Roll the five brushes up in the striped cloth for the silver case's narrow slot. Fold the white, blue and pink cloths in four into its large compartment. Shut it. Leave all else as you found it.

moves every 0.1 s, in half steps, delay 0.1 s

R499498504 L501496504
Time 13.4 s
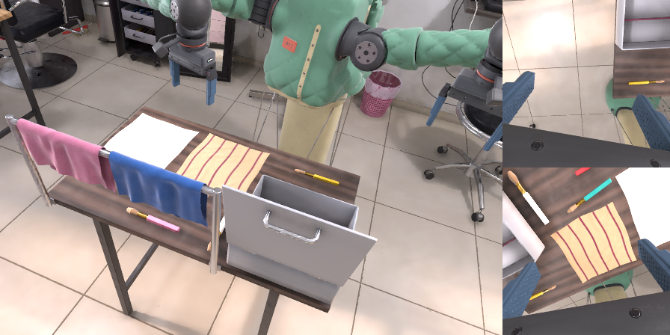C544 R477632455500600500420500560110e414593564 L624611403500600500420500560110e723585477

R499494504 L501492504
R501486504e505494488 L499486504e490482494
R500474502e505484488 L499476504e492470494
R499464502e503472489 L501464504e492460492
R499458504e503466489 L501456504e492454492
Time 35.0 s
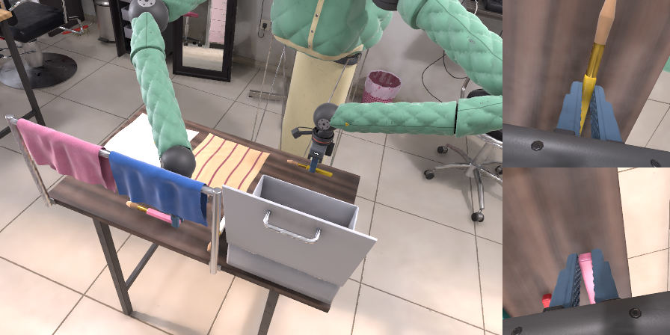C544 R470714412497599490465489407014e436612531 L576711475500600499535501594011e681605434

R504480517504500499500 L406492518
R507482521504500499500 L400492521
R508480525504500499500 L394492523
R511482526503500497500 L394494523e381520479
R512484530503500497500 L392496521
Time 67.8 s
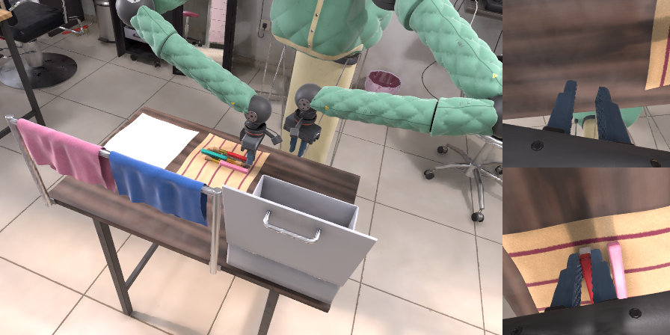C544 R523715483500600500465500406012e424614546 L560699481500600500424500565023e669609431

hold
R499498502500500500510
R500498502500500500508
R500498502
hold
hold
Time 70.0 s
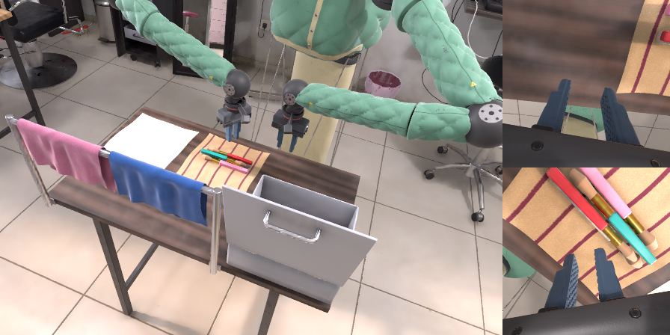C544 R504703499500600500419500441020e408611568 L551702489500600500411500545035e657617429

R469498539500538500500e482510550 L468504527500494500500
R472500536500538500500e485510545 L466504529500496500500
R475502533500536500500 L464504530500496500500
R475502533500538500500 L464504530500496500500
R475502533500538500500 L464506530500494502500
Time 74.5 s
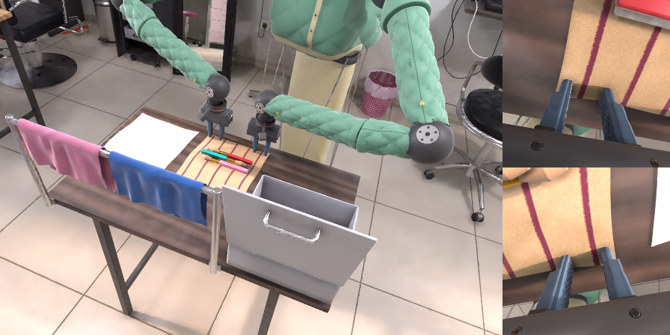C544 R490722521500600500406500535032e402627601 L533722503500600500407500536032e631637432

R504502501500500500496
R506502500500500500508 L497500503
R508502500500500500497 L497500503500500500497
R508502500 L497500503
R508502500 L497500503500500500497
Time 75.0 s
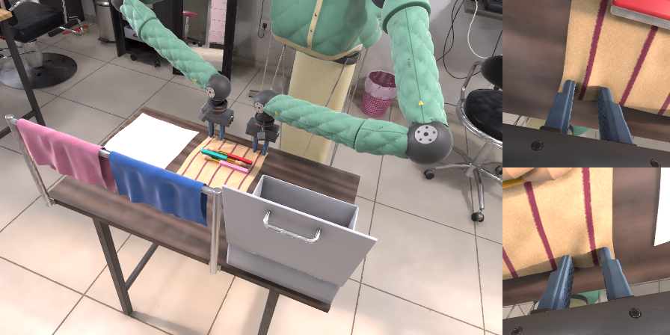C544 R491722520500600500406500535030e402627600 L532722503500600500407500536026e630637432

R506502500500500500497 L497500503
R506502500 L497500503500500500497
R506502500500500500497 L495500503
R508502500 L497500503500500500497
R506502500500500500497 L499500502
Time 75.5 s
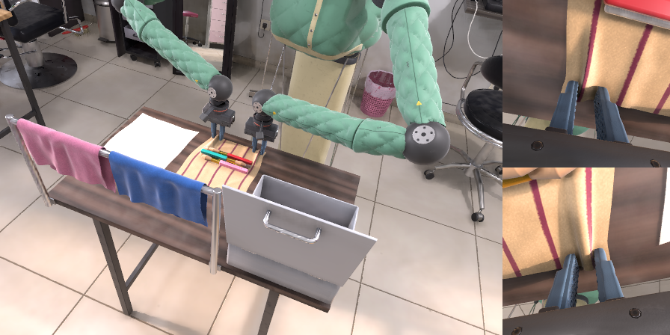C544 R492722520500600500406500535019e403628599 L530722504500600500407500536017e629637432

L500500502500498500497
R500502502500500500497
L502500501500500500497
R500502502500500500495 L502500501500500500495
R502502501 L500500500498500500496
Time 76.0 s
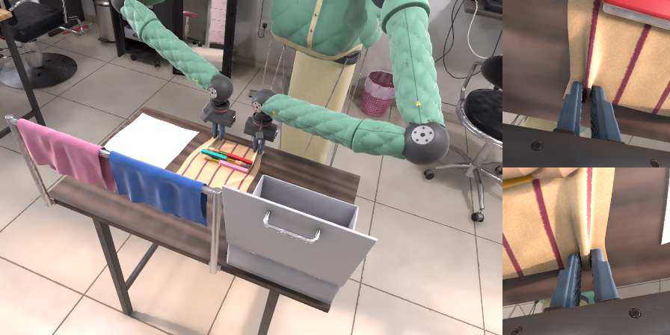C544 R492722520500600500406500535008e403628599 L530722504500600500406500535009e629638432

R502500501500500500497
L500500502500500500497
R502500501
L500500502
R504500501
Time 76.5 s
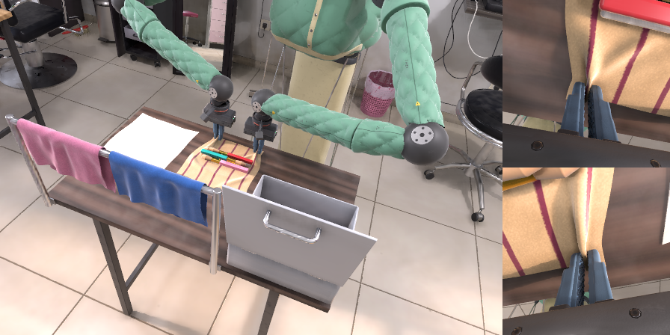C544 R493722520500600500406500535007e403628599 L530722504500600500406500535006e628638432

hold
hold
hold
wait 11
R500492500504500499500 L500492498504500499500
R499482496509500496500 L499482496510500498500e500482492
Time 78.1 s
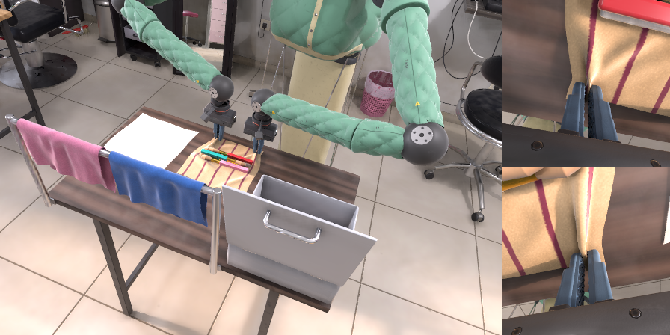C544 R493722520500600500406500535007e403628599 L530722504500600500406500535006e628638432

R498472492513500495500 L499474494513500495500
R498468492517500494500 L499470494517500494500
R498464490521500493500 L498468492521500493500
R497464486525500492500 L498466490523500492500
R496466484526500489500e504480460 L497468488524500490500
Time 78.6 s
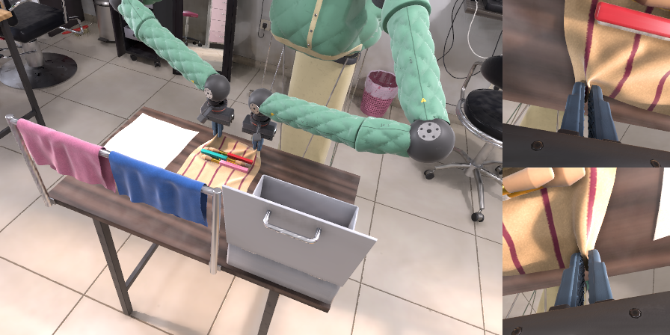C544 R492716518504599511406500535007e403625594 L529716503504599511406500535006e630633430

R494470485526500489500 L497472486526500489500
R494472485526500489500 L494476485527500491500
R496474484527500491500 L494476485527500491500
R493476481527500491500 L494478483526500489500
R493478479526500489500 L491478482526500489500
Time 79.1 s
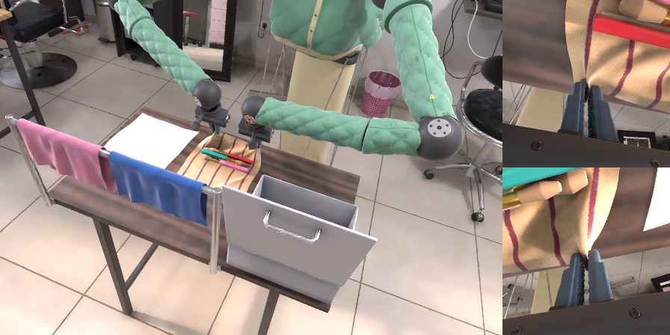C544 R490708513514592536406500535007e404621585 L528709498513592536406500535006e633630429

R490480478526500489500 L491482480527500491500
R492482475526500489500 L493484479527500491500
R491486473527500491500 L492488477526500489500e484504500
R491490473527500491500 L490490476526502489500
R489492472526500489500 L489492474526500489500
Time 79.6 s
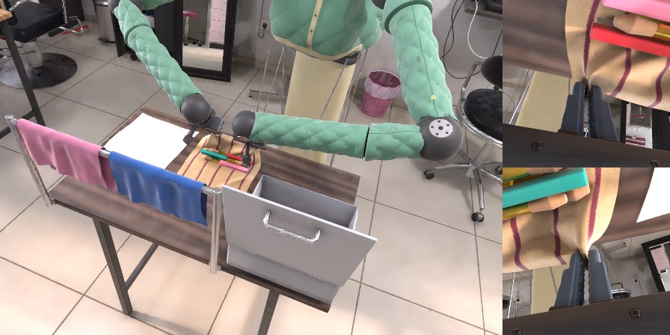C544 R488704507521581555406500535007e409622575 L526705493520581555406500535006e632630429

R489494472524500490500e530508447 L489492474524500490500
R487496472525500492500e530494439 L491494473525500492500
R488498470523500492500e532482430 L490496476525500492500
R489506474521500493500e534482431 L492504477520500491500
R490510476517500494500e535486435 L491508482516500492500
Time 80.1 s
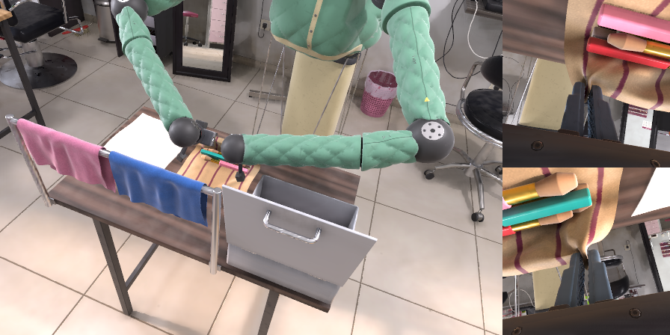C544 R485703498528561574407500536007e415621562 L523704485527562574406499535006e628634430

R491518482513500495500e536500445 L494514483513500495500
R492520485510498498500e533504452 L493518487511500495500
R495520489508498498500e531502459 L495518489507500496500
R496516493e526502464 L496516493504500499500
R498508499e517504479 L499508496
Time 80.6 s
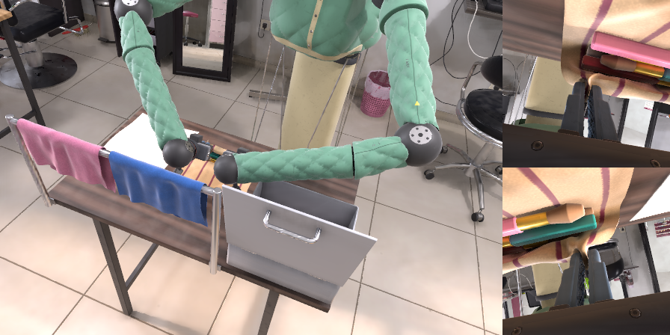C544 R483708492530551581406500535007e422618550 L521708480530551581406500535006e624638432

R498502500e513506486
hold
hold
hold
hold
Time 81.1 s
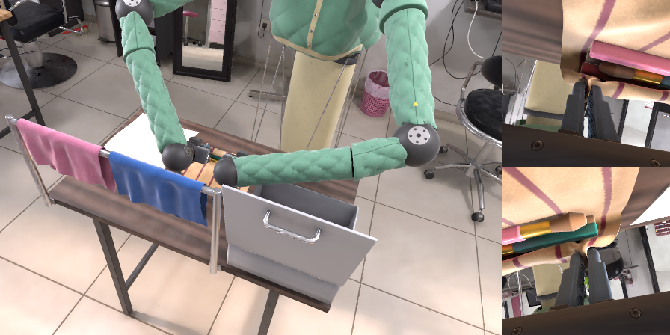C544 R482709492530550581406500535007e423617548 L521709479530550581406500535006e623638432

R499498504
hold
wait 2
R499498502500502498527 L499498502500500500528
hold
R499498502500500500500
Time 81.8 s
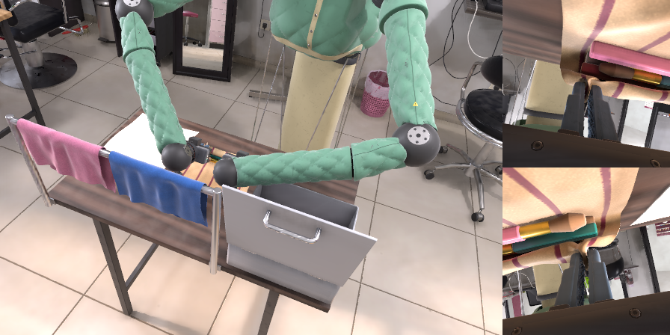C544 R482709492531550581407500536015e423618549 L520709479530550581406500535015e623638432

hold
hold
hold
hold
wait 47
R495494487 L495494487
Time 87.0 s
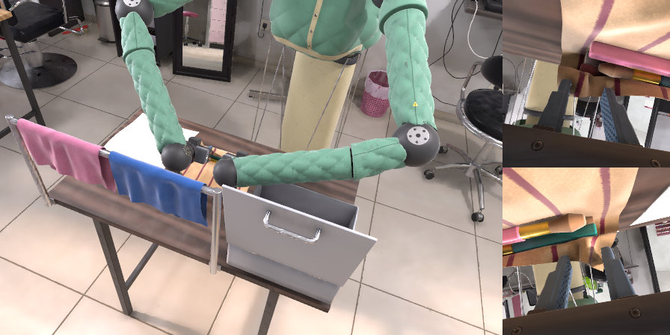C544 R482709492531550581406500535034e423618549 L520709479530550581406500535034e623638432

R488494470496500501500 L488492470496500501500
R483494457491500504500 L483492457490500502500
R480498455487500505500 L480496454487500505500
R480498454483500506500e519488470 L479498450483500506500
R478502456479500507500e515490478 L481502451479500507500
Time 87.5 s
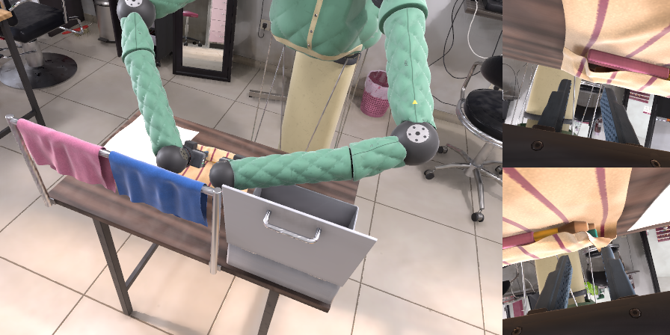C544 R479709483529555578406500535034e425617545 L517709470529555578406500535034e621636431

R477502460477500508500e510490483 L482502455477500508500
R477506467475500508500e506494490 L485504456475500508500
R475504467476500510500 L485506458476500510500
R477506473478500510500 L489506464478500510500
R481510482479500507500 L493510473479500507500
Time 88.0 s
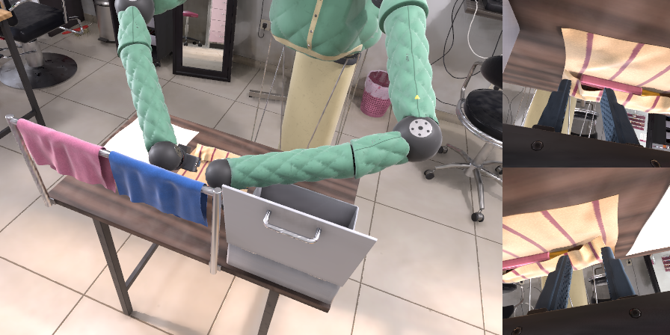C544 R474710473526570567406500535034e424612544 L513710459525570567406500535034e620631429

R484510487481500507500 L495508479481500507500
R488508495485500506500 L497508486485500506500
R491504498489500505500 L498504492491500504500
L499502496494500501500
hold
